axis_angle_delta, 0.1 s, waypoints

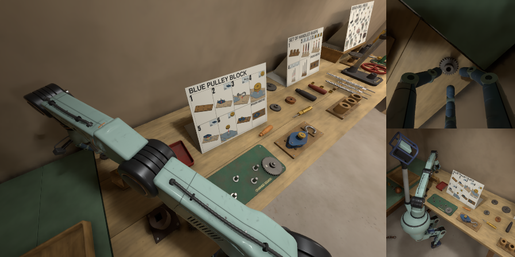R 432 534 62, 0 1 -100, 86 51 1, 40, tips 0 -28 147, 24 14 147, -24 14 147. Base. Camera 67 196 557, 62 -12 -78, -19 -98 0

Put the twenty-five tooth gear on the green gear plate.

position: -0.1 -0.1 -0.2; rotation: 0.97 0.19 0.14 0.5; gripper: 4.0; thumb: 0.0 0.0 0.0; index: 0.1 0.0 0.0; middle: -0.1 0.0 0.0
base: 0.0 0.0 0.0
